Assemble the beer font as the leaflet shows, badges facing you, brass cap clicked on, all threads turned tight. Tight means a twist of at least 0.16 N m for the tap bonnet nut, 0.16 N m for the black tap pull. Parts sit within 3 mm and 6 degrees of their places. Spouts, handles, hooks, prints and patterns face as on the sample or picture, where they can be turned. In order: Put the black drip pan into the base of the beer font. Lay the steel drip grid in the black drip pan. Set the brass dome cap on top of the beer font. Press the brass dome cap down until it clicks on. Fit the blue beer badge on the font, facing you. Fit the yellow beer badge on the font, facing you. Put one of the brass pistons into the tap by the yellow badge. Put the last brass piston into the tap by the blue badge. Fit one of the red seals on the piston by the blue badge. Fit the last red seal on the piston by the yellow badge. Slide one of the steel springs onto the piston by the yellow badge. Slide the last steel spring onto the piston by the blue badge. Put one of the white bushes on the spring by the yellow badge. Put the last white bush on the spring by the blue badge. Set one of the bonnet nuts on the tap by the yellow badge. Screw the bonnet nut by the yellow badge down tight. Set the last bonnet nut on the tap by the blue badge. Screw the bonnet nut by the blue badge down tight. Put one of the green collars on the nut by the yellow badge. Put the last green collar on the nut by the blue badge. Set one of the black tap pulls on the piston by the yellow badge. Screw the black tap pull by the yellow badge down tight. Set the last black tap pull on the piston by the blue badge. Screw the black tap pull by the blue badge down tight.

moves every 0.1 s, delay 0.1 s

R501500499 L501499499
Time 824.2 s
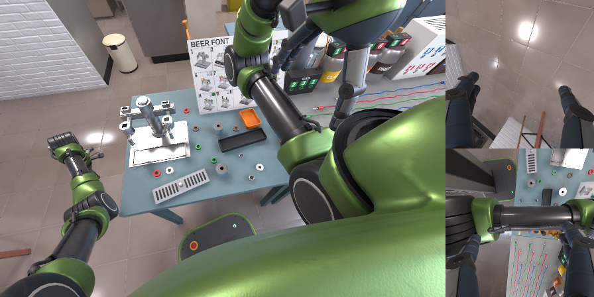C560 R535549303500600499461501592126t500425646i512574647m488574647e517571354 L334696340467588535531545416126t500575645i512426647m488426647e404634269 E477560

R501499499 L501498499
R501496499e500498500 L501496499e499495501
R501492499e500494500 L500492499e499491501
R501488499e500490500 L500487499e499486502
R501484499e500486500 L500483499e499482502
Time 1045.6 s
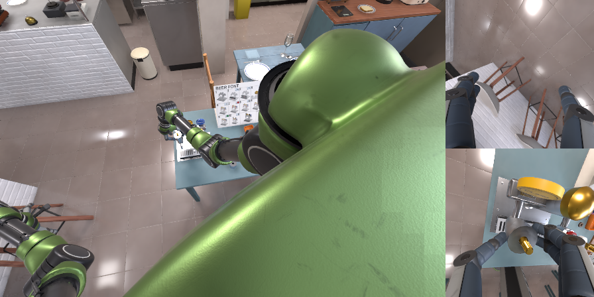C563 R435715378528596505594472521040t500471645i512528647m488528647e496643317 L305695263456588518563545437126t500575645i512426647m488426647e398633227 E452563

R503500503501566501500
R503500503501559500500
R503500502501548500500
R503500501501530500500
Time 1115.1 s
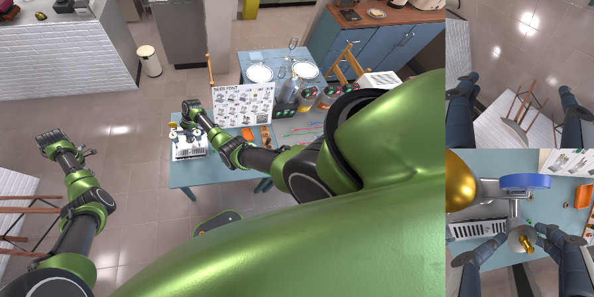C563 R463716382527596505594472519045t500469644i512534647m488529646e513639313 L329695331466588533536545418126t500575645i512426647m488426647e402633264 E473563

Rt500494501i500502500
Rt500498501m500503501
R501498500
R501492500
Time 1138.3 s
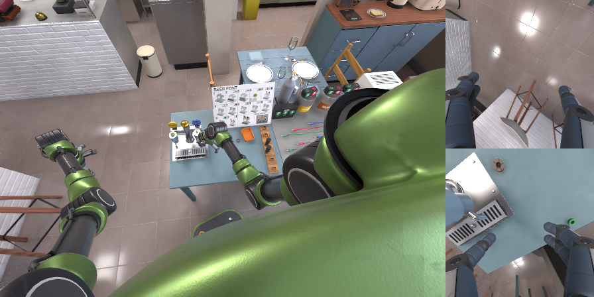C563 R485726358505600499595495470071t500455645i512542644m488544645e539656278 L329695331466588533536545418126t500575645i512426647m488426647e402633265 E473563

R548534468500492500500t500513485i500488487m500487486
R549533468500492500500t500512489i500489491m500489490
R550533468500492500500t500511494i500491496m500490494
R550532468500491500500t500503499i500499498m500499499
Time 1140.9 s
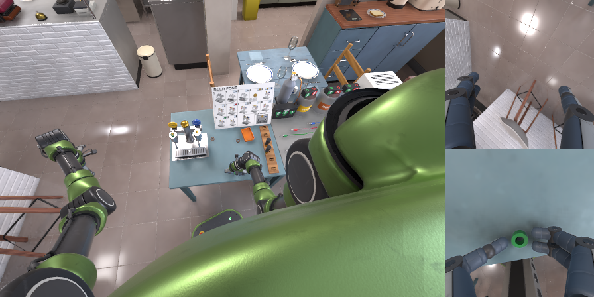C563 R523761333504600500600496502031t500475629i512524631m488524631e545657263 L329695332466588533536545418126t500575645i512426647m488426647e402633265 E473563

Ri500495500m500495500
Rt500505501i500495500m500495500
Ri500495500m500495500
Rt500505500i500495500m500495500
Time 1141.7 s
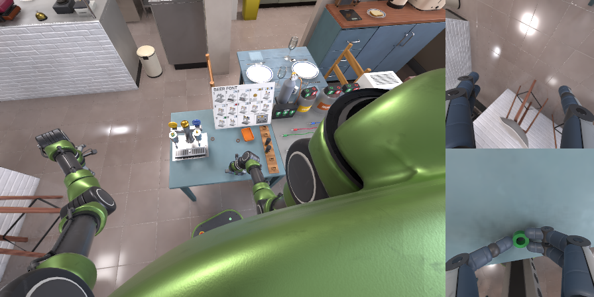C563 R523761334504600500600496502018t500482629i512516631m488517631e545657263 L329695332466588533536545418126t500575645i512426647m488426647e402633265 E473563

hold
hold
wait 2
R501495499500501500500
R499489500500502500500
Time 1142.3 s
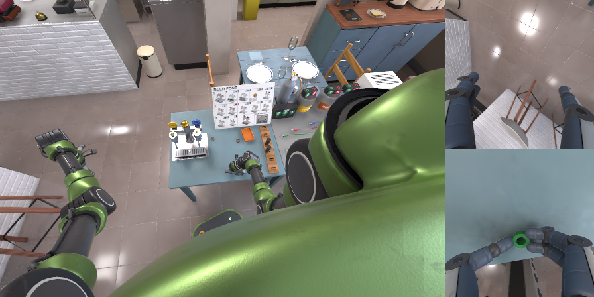C563 R523761334504600500600496502017t500483629i512516630m488517631e545657262 L329695332466588533536545418126t500575645i512426647m488426647e402633265 E473563

R494484505500505500500
R486481511500508500500
R477474519500510500500
R469467525500511501500
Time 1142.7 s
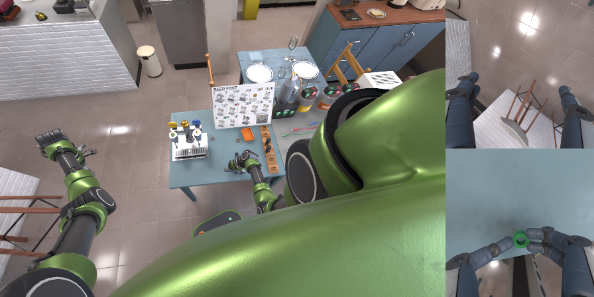C563 R520756336504600500600496496017t500483629i512516630m488517631e546657262 L329695332466588533536545418126t500575645i512426647m488426647e402633265 E473563

R463460529501510501500
R462458530500509501500
R461456530500508501500
R462456530500508500500
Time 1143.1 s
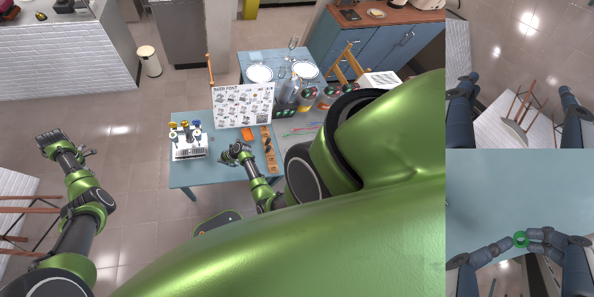C563 R506741348504600499598496483017t500483629i512516630m488517631e545657267 L329695332466588533536545418126t500575645i512426647m488426647e402633265 E473563

R462456529500508500500
R462456529500508500500
R461456529500507501500
R461456530500507501500
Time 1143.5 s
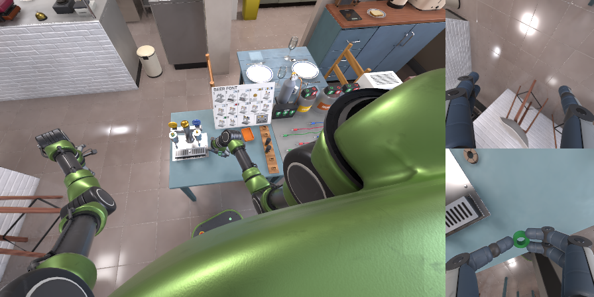C563 R492725358504600499596496473017t500483629i512516630m488517631e541657276 L329695331466588533536545418126t500575645i512426647m488426647e402633265 E473563

R461457530500507501500
R461459531500508501500
R459462532500509501500
R459465534500511500500
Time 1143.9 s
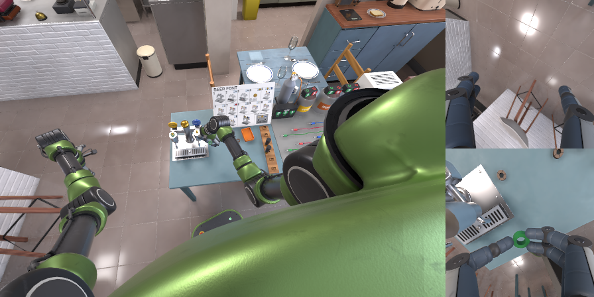C563 R480713368504600499594496466017t500483629i512516630m488517631e534654288 L329695331466588533536545418126t500575645i512426647m488426647e402633265 E473563

R460473534500512500500
R463482532500514500500
R474493524500513501500
R485500514501511501500
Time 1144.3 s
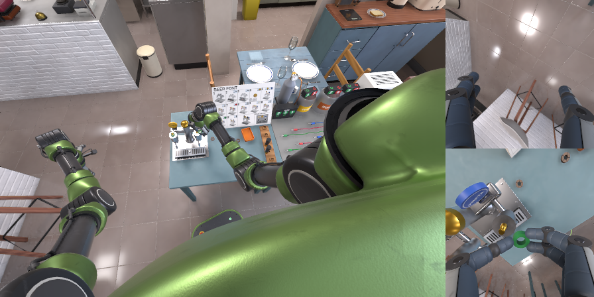C563 R465704381504600497587496450017t500483629i512516630m488517631e524649300 L329695331466588533536545418126t500575645i512426647m488426647e402633264 E473563

R495503505501507501500
R499501501
hold
hold
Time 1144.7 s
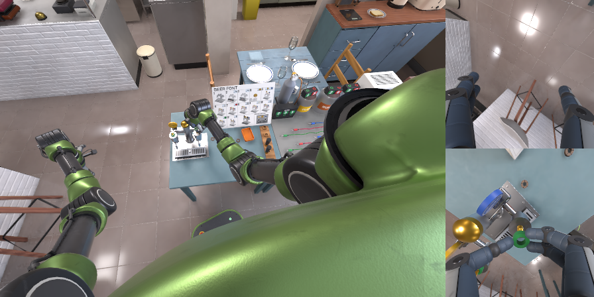C563 R463705383503600498583496445017t500483629i512516630m488517631e523648301 L329695331466588533536545418126t500575645i512426647m488426647e402633264 E473563

R501500500500500500500
hold
hold
R502502499
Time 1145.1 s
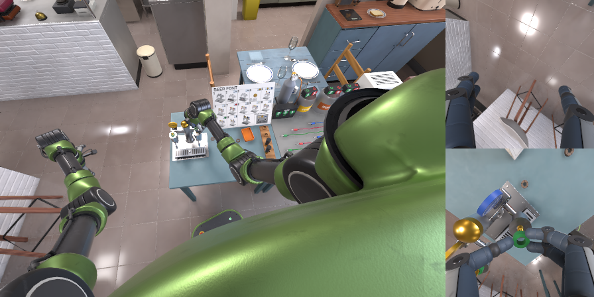C563 R463705383503600498583496445017t500483629i512516630m488517631e523648301 L329695331466588533536545418126t500575645i512426647m488426647e402633264 E473563

R502505498500500499500
R502511498
R501516499
R501518499
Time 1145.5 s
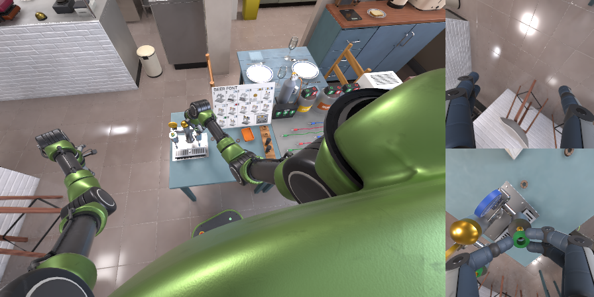C563 R464708383504600498583496445017t500483629i512516630m488517631e523648301 L329695331466588533536545418126t500575645i512426647m488426647e402633264 E473563

R501517499
R501511499
hold
hold
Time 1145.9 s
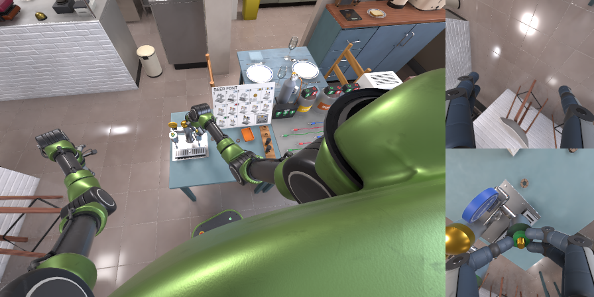C563 R464713382504600498583495445017t500483629i512516630m488517631e523648301 L329695331466588533536545418126t500575645i512426647m488426647e402633264 E473563

hold
Rt500502499
R501498500t500501500i500499500m500499500
Rt500499500i500501500m500501500
Rt500498500i500502500m500502500
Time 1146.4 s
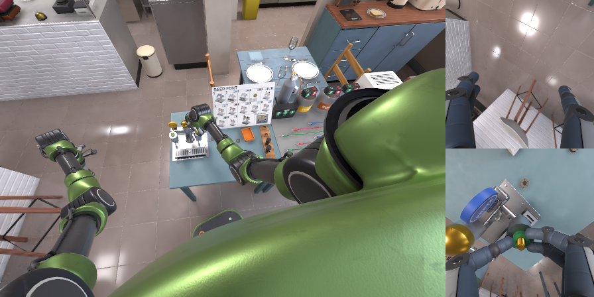C563 R463713383504600498583496445017t500482630i512516631m488517631e523648302 L329695331466588533536545418126t500575645i512426647m488426647e402633264 E473563

R501499499t500497500i500504500m500504500
Rt500496500i500505500m500505500
Rt500496500
hold
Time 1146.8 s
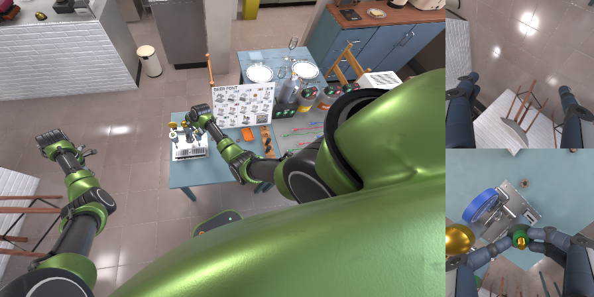C563 R463713383504600498583496445025t500478630i512521631m488521631e523648302 L329695331466588533536545418126t500575645i512426647m488426647e402633264 E473563

R501498499
R501494499i500501500
R501488499
R501482498
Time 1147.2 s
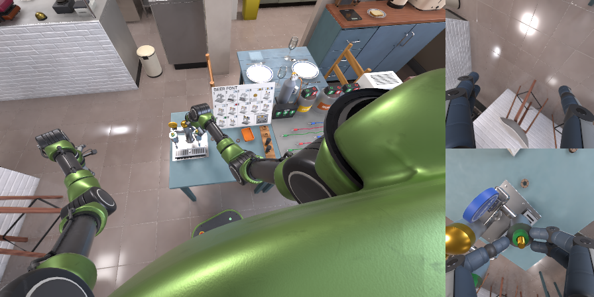C563 R463711382504600498583496445029t500476630i512523631m488523631e523648301 L329695331466588533536545418126t500575645i512426647m488426647e402633264 E473563

R501479495
R502484484500499500500
R503491475500497500500
R504498472
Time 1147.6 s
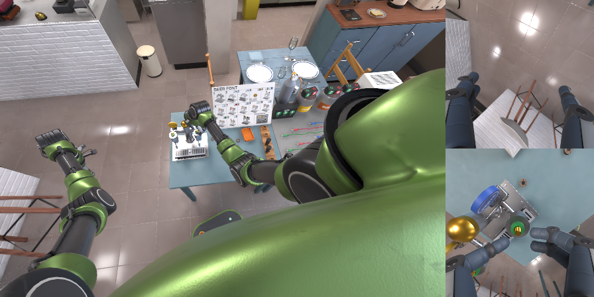C563 R464706378504600498584496446029t500476630i512523631m488523631e525650298 L329695331466588533536545418126t500575645i512426647m488426647e402633264 E473563

R505501477500498500500
R504501486
hold
hold
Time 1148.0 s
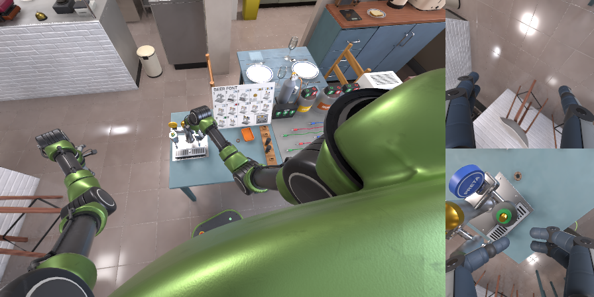C563 R464706373504600498585496447029t500476630i512523631m488523631e527652294 L329695331466588533536545418126t500575645i512426647m488426647e402633265 E473563

hold
hold
Rt500499500
Rt500493506i500506506m500506505
Rt500477515i500521515m500522514
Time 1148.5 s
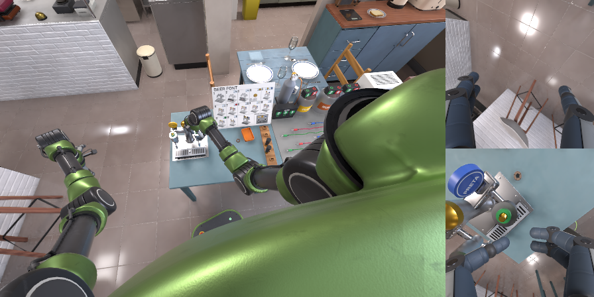C563 R465706373504600498585496447030t500476630i512523631m488523631e527652293 L329695331466588533536545418126t500575645i512426647m488426647e402633264 E473563

Rt500460516i500539516m500539516
Rt500460510i500543509m500543509
hold
Rt500486498i500515498m500514498
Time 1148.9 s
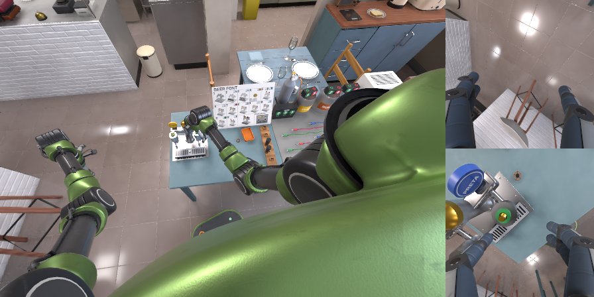C563 R464706373504600498585496447114t500434647i512566648m488565648e527652293 L329695331466588533536545418126t500575645i512426647m488426647e402633265 E473563

Rm500505499
hold
R501499499500499500500t500504500i500496500m500495500
R502500499500495500500t500512500i500488500m500487500
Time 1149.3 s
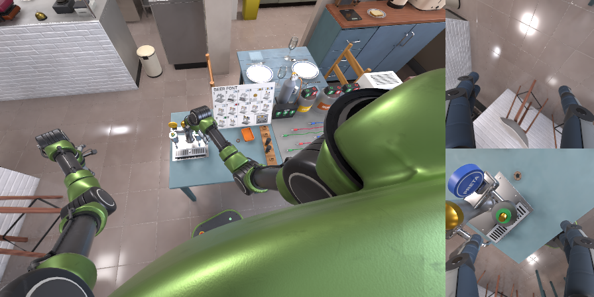C563 R464706373504600498585496448125t500428646i512571647m488570647e527652293 L329695331466588533536545418126t500575645i512426647m488426647e402633265 E473563

R503500499500490500500t500512500i500488500m500488500
R507500498499480499500t500511500i500489500m500489500
R510501498499471498500t500511500i500489500m500489500
R514502498499464498500t500511500i500489500m500488500
